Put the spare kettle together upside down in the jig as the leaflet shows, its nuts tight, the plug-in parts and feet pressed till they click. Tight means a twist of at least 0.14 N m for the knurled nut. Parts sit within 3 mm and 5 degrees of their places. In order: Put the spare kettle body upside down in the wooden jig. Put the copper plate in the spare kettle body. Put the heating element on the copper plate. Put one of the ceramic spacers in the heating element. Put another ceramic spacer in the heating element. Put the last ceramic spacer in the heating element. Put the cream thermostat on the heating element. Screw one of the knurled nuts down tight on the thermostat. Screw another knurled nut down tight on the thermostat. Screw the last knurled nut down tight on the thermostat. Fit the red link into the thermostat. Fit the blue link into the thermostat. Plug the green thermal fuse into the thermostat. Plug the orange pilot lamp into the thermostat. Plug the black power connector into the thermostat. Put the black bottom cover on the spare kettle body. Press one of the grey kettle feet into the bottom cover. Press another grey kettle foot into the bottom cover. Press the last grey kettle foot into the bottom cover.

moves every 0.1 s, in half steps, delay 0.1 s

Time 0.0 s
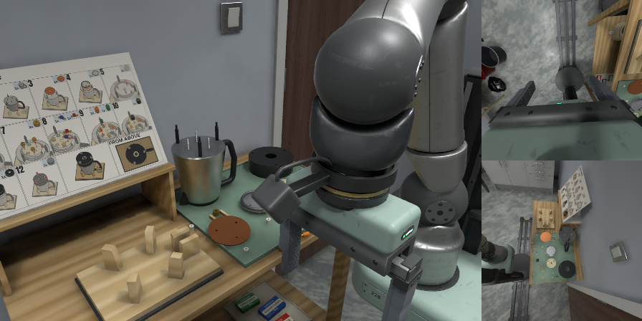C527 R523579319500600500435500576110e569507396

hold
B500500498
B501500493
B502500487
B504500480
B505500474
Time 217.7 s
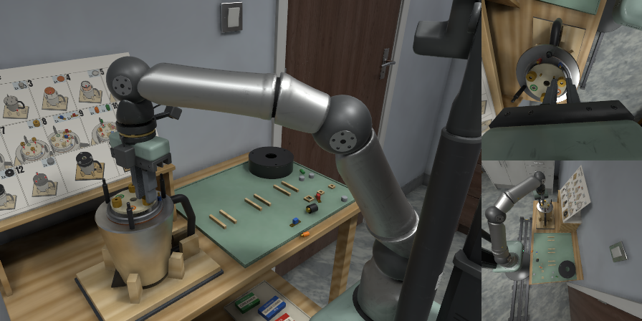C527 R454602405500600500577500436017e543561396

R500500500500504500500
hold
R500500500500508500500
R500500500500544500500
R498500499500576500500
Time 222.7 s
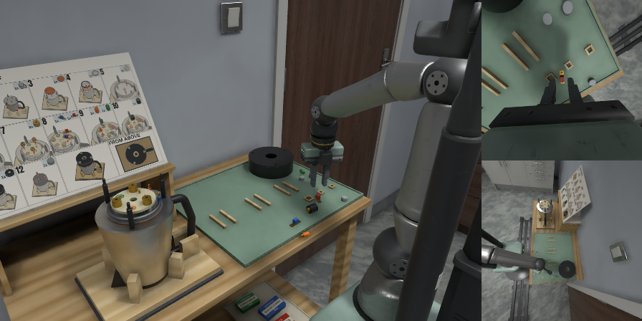C527 R558646488500600500599500513020e597548416

R499532502
R502536501502502501500
R502530501
R500518500
R499508502
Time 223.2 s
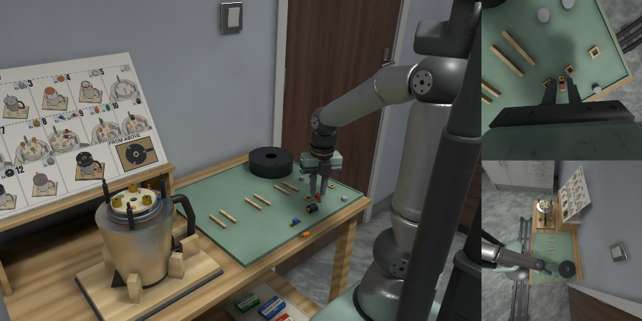C527 R558653488500600500599500512020e591548418

R500502500
hold
hold
R500500500500500500480
hold
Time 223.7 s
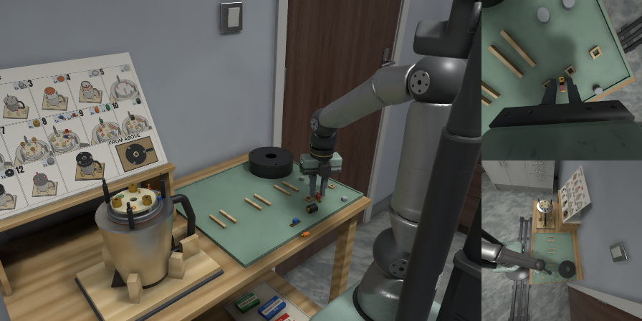C527 R558654488500600500599500512009e591548418

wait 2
R500498500
R500486500
R497468497
R485440490500502500500e546502490
R467420480500506500500e553504488
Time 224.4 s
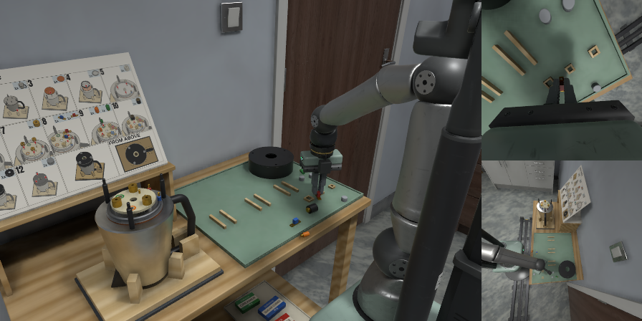C527 R557646487500600501599500511009e597548416

R442422463497512500500e537504487
R421432448497516500500
R411436441500516500500
R409436440500516500500
R406438440499518502500
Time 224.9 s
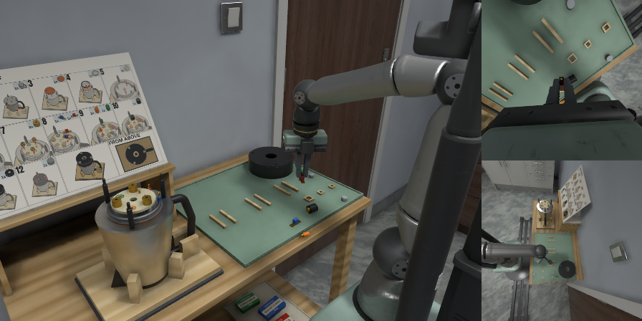C527 R539628475500600501600500499009e602549414

R409438440499518502500
R409438440498516499500
R409438440498516499500
R408438441499518502500
R409438440499518502500
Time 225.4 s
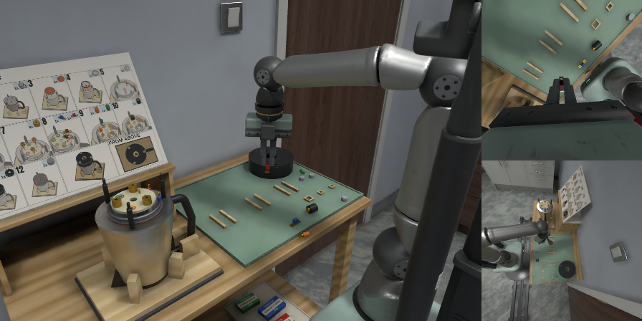C527 R513610459500600500598500482009e590548414

R409440440500516500500
R408442441500516500500
R405446439499518502500
R402456436499520502500
R400468435500520500500
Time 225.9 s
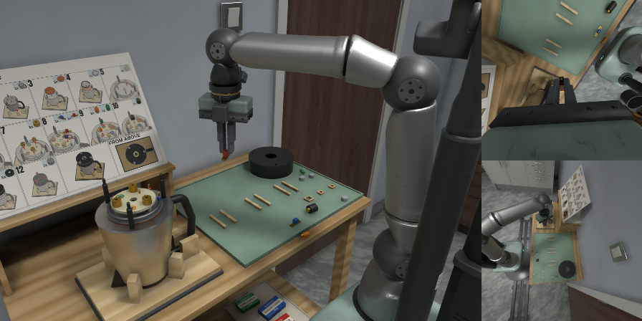C527 R487594442500600500594500465009e570550415

R397480435500520500500e400526485
R393490434499520502500
R394500432502518501500
R408520444502516501500
R427536456499514502500
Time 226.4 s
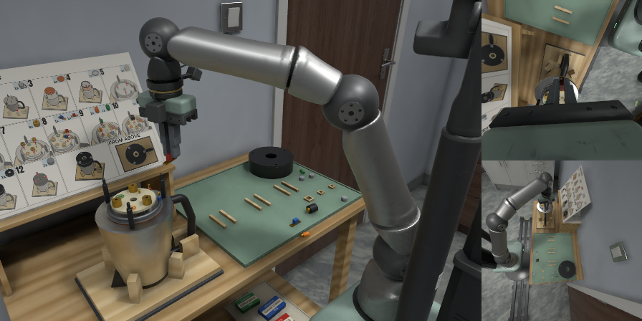C527 R459590423500600500586500448009e542560410

R458540475499508502500
R485534493
R499518502
hold
R500502500
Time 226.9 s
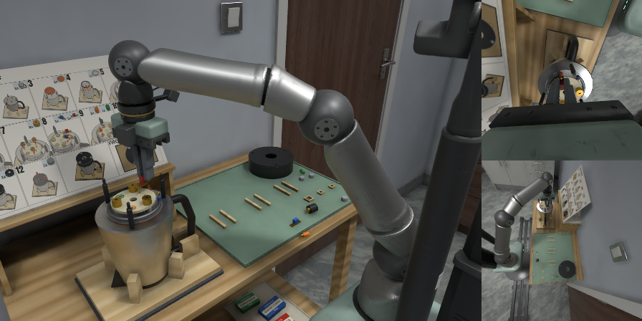C527 R451598418500600500583500444009e539562409

hold
hold
R500502500500502500500
hold
R502502501498502499500
R500504503498504499500
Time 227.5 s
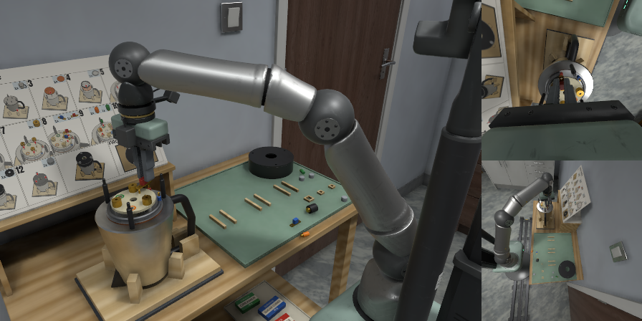C527 R452599418500600499582500443009e539562409

R499508502
R500508500
R500508500
R502512501
R502514501500500500500
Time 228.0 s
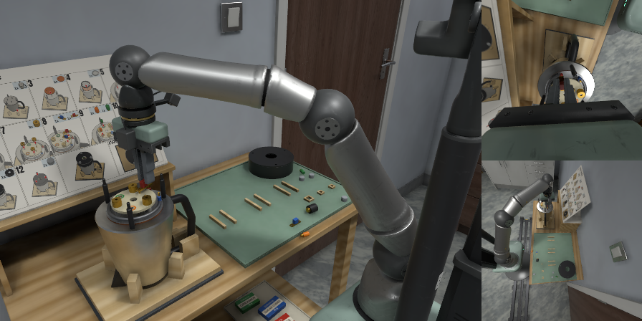C527 R451601419500600499582499442009e539562409

R502510501
hold
hold
R500504500501500498511
hold
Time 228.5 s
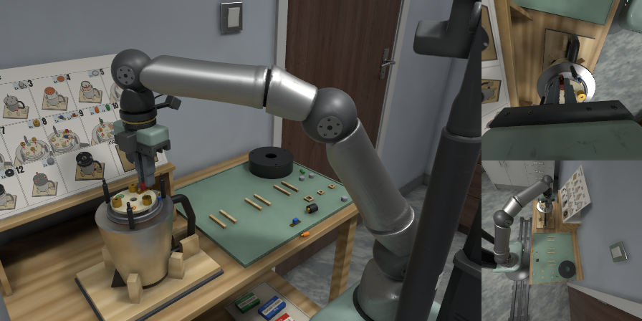C527 R452602419500600499581500442020e540562409

hold
hold
R500492500
R500480500
R503458503500494500500
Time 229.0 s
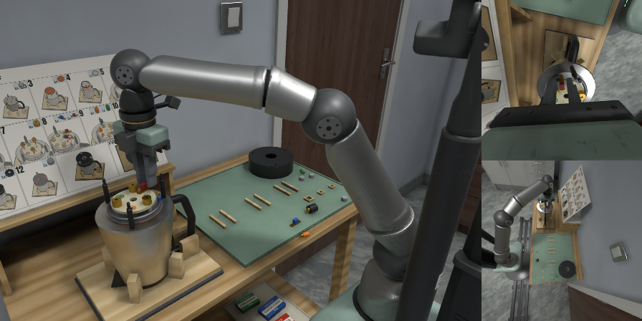C527 R452600419500600499582500442020e539562409

R509436508500486500500
R523446520500470500500
R536488531500450500500
R547522538500436500500
R548538539500432500500
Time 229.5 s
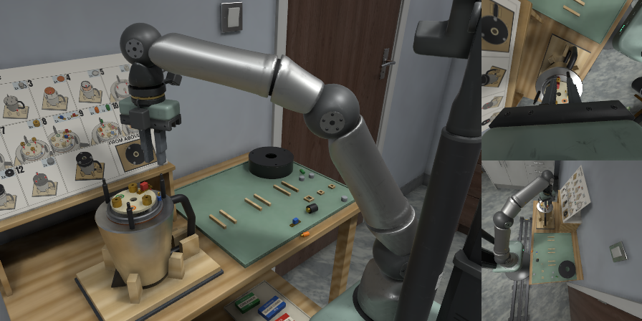C527 R460594426500600499598500482020e545558412

R548542539500432500500
R547542541500432500500
R548542539500432500500
R548542539501432498500
R548542539501432498500
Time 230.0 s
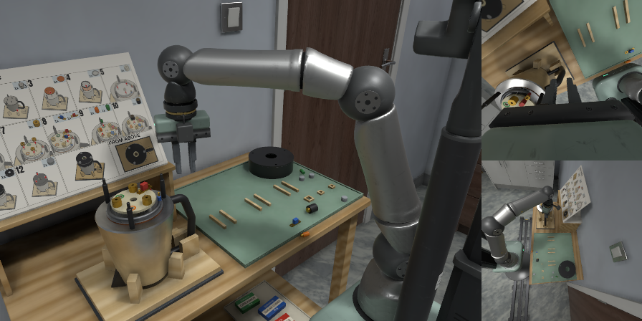C527 R473605436500600500592500540020e560552416

R551542539500432500500
R557542538500432500500
R559542535500432500500
R563542534500432500500
R570540532500434500500
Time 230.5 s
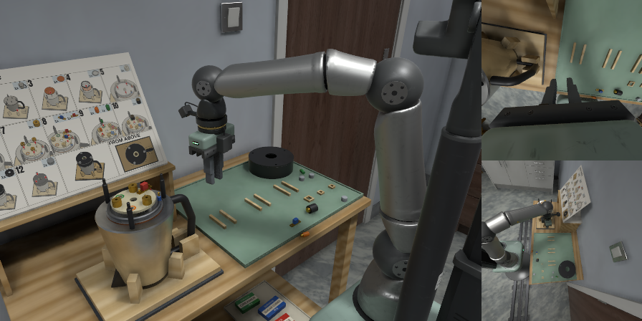C527 R490618447500600500542500591020e573549416

R577542530500432500500
R583542527500432500500
R591542523501432498500
R601542521501432498500
R608540519500432500500
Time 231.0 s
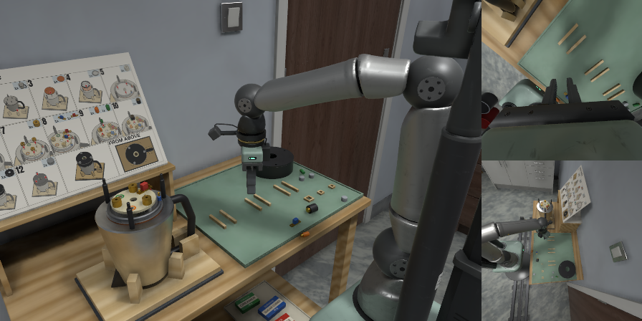C527 R513629453500600500485500599020e590548413

R612540517500434500500e584506485
R603546515500440500500
R586552511500448500500
R559550509501464498500
R529540504501484498500
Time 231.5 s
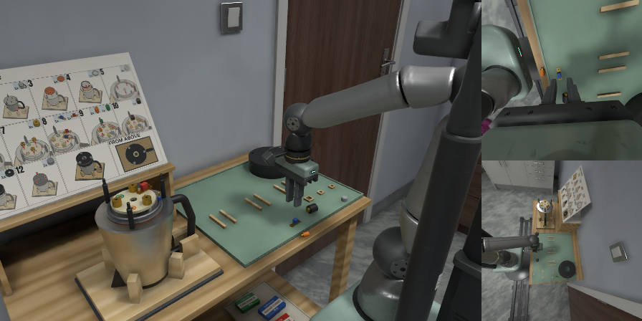C527 R538642457500600500438500578020e607550410

R507526501
hold
R499502502500500500500
hold
hold
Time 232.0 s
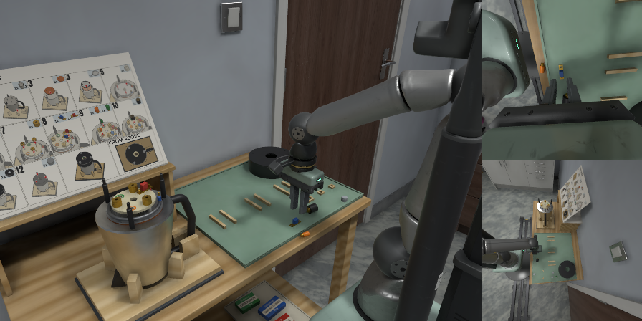C527 R539646457500600500436500577020e606550410

R501508498
R500520500
R500532500500502500500
R500536500
R500530500500502500500
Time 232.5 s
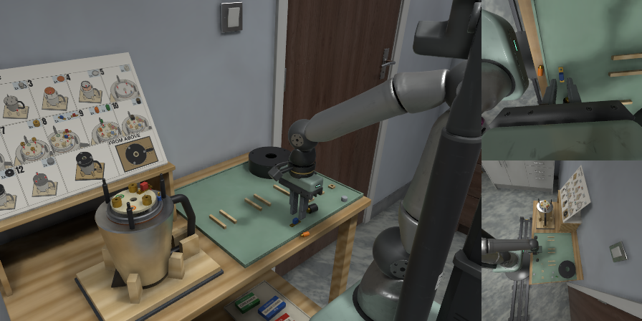C527 R539652457500600500437500578020e603549411

R500520500
R500508500
R500502500
hold
hold
R500500500500500500480
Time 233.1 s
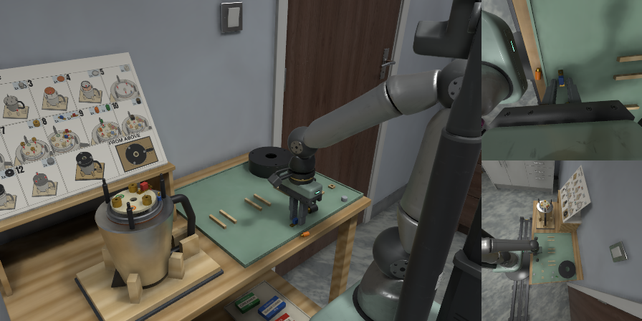C527 R539655457500600500437500578020e601549411

hold
hold
hold
R500492500
R500478500
R493456496
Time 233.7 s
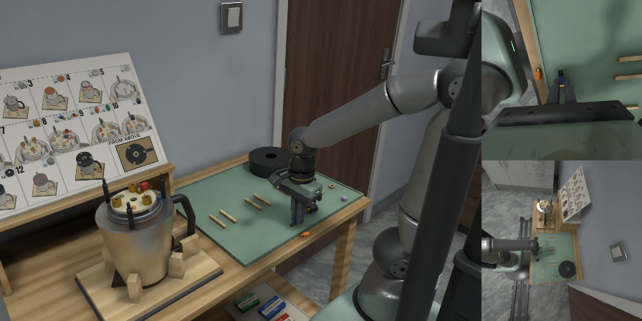C527 R539653457500600500437500578009e603549411

R482430490
R465416480498504499500
R441414467498506499500
R423418457500506500500
R419422453500508500500
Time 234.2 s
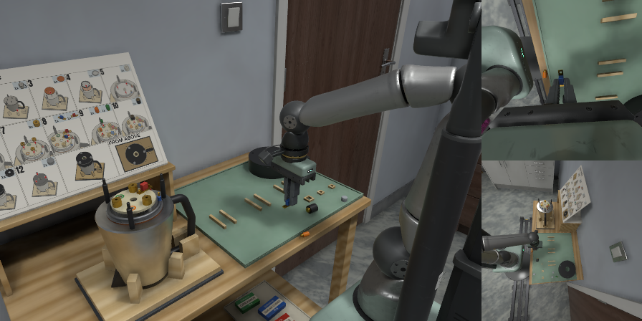C527 R529633452500600500440500580009e604549410

R417424452500508500500
R416424451497508500500
R414426449499508502500
R411432450500508500500
R407438449500508500500
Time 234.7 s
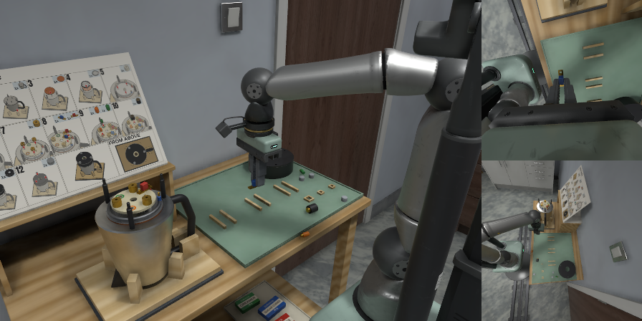C527 R503610437500600500447500585009e590548412

R404446446499510502500
R401452443499510502500
R398460444500510500500
R397466442498510499500
R396468439499510502500
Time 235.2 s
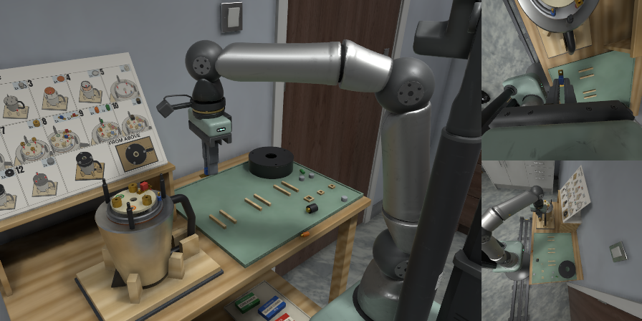C527 R476596421501600500455500589009e565551414

R401484443499510502500
R414506452500510500500e411536484
R441524467500506500500
R473532482
R493526499
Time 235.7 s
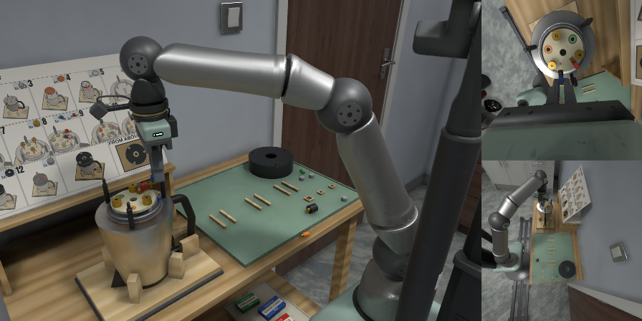C527 R458598411501600500461500592009e546558411

hold
R500502500
hold
hold
R500502500500504500500
R500504500501506498500
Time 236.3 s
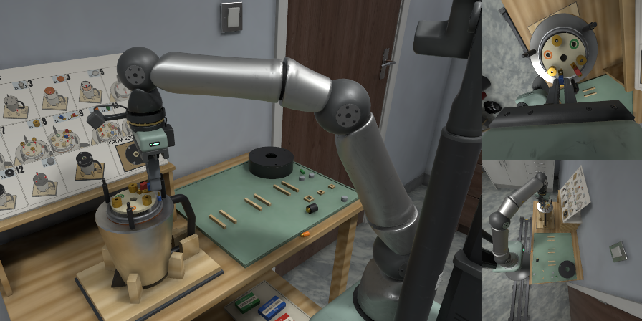C527 R458599411500600500461500592009e546558411

R500504500503506497500
R500504500501506498500
R500504500
R500504500
R500508500
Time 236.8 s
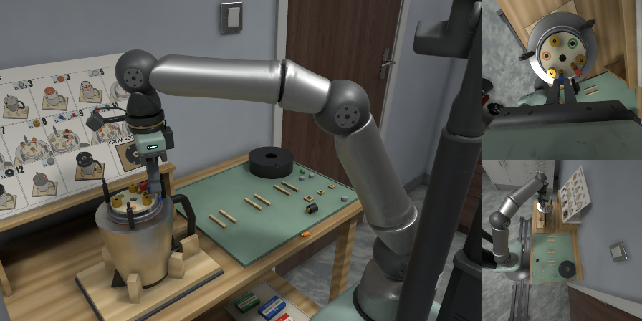C527 R458601411501600501466500594009e546558411

R500510500
R500510500
R500510500
R500506500
hold
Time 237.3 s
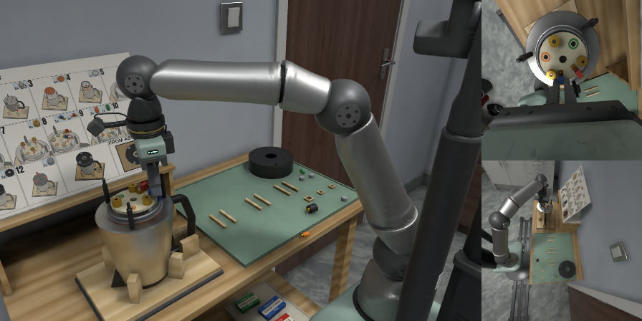C527 R458603411501600501466500594009e546558411

hold
R500500500500500497510
R500500500500500497506
R500500500500500500500
hold
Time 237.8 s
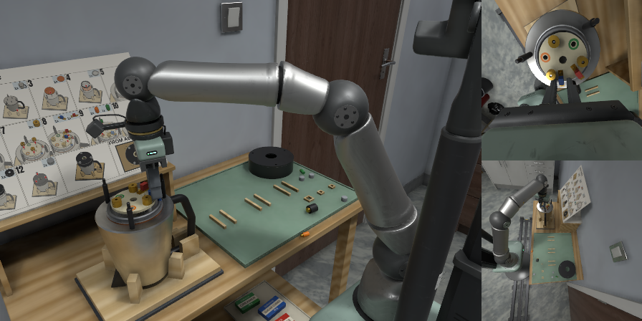C527 R458603411502600501466500594015e546558411

hold
R500492500
R500480500
R500464500
R500454500
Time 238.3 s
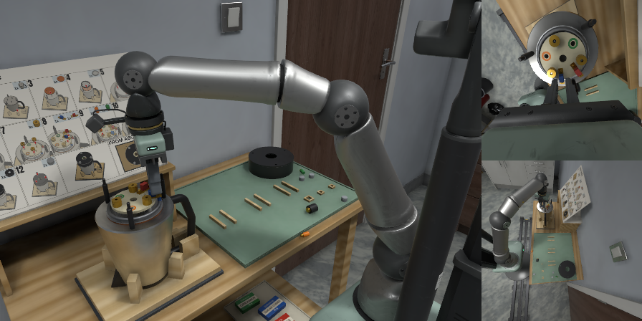C527 R458599411502600501466500594015e545559411

R500460500
R500474500
R500488500
hold
hold
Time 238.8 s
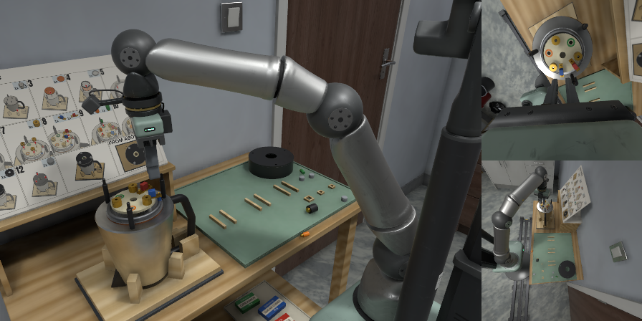C527 R458592411502600501466500594015e543560411

B500502500
B499508500
B499520500
B500535500
B499547500
B498554500
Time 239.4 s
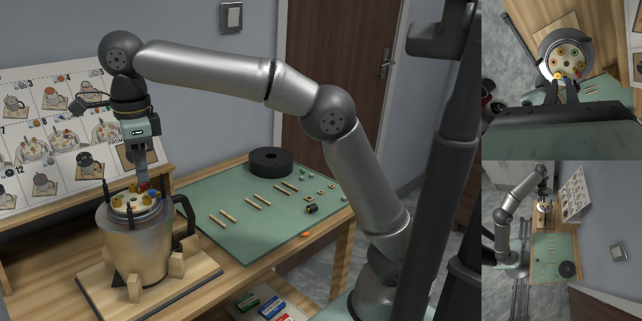C527 R449592404502600501466500594015e532560402

B498557500
B499557500
B499554500
B498546500
B499534500
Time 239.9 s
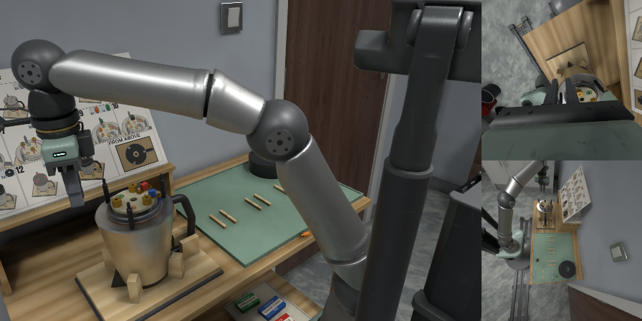C527 R423592382502600501466500594015e509560382

B500521500
hold
hold
hold
hold
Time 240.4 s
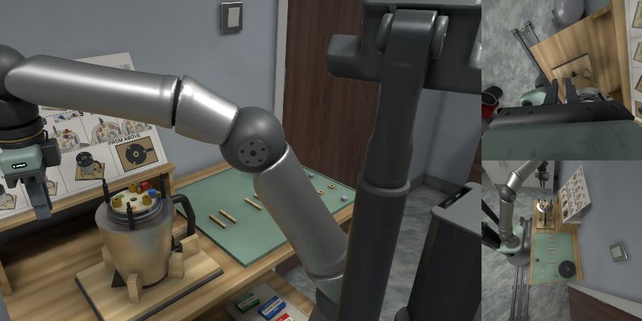C527 R419592379502600501466500594015e505560379

hold
R500500503500502500507
R505498512500508500500
R512496529500518500500
R521492555500536500500
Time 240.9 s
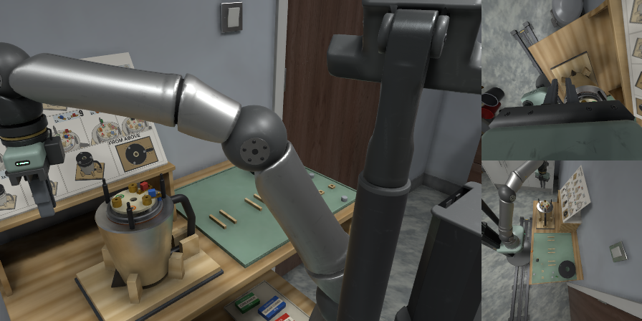C527 R421592382502600501473500596015e506559380

R530490579500552500500
R537488595499562502500
R539486602500568503500
R540486606502570501500
R540486606500570500500
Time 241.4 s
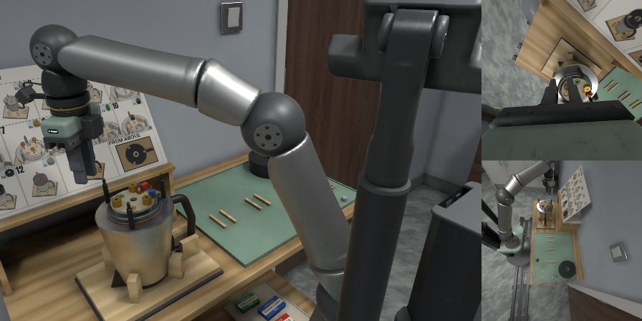C527 R430589408501600500532500595022e514556386

R543488606498570499500
R544492602500570497500
R548496597500570497500
R552502593497570497500
R556506588493570496500
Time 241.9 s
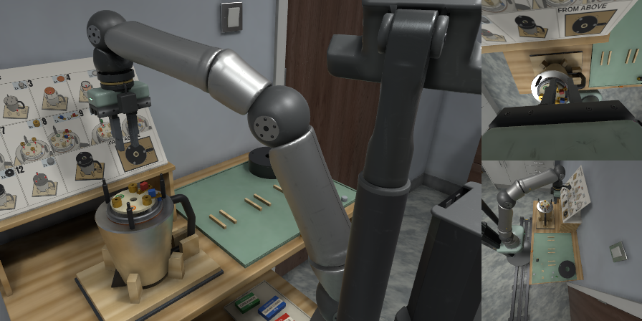C527 R445587438502600496588501547022e516555393

R559510585491568495500
R563514581490568496500
R566518576489568498500
R568522572486568501500
R570528566483568501500
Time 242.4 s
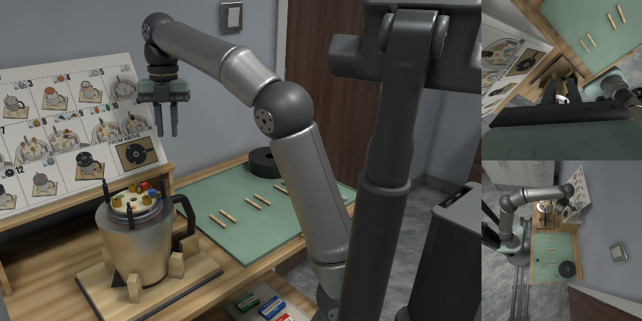C527 R461591458498599485599501489022e519556400

R575530563483568504500
R575534560482566508500
R579538555482566511500e526494509
R580542554482566511500
R582540552484566515500
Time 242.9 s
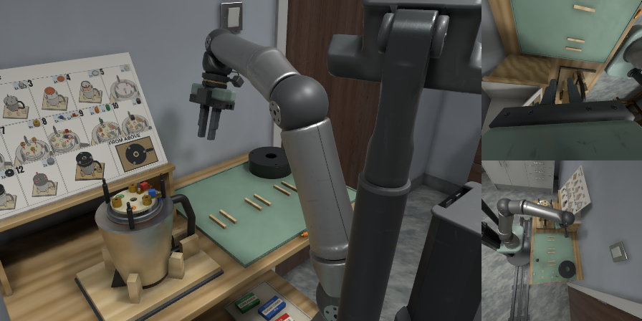C527 R483601474476594475572500431022e527554404

R582540555487566518500
R582540552489566519500
R580542551493566520500
R582540552494566522500
R582540552497566521500
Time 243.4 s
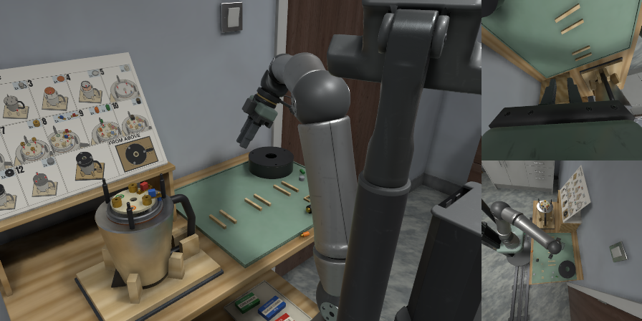C527 R508614491444583494509500400022e536552405

R580542554500566521500
R582540552504566522500
R582542552507566522500
R582540552509566521500
R580540554511568518500
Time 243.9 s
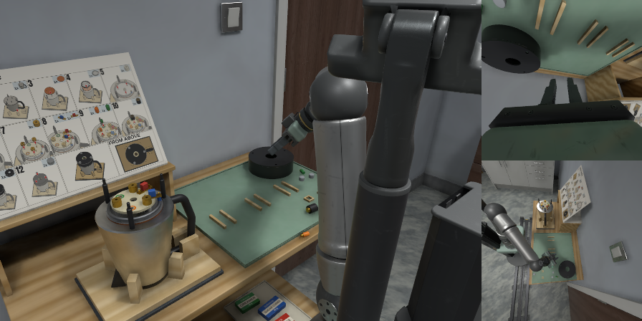C527 R528624504437570533454499411022e543551403

R580542554515568516500
R579540552518566516500e498502506
R579542552518564513500
R570550547516560509500
R557556538516550506500
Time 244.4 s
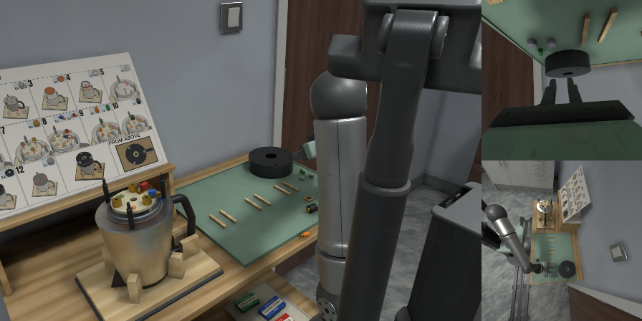C527 R552638519465553577408499460022e542552407

R533550523510530504500
R513538509504512501500
R500520503
R497506503501500498500
hold
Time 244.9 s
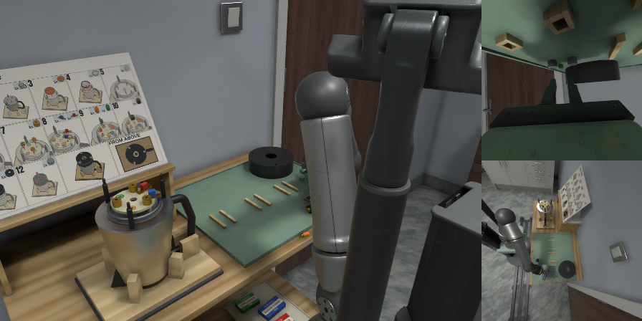C527 R555645521473550582405499469022e538555414

hold
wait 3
R500498503
hold
hold
hold
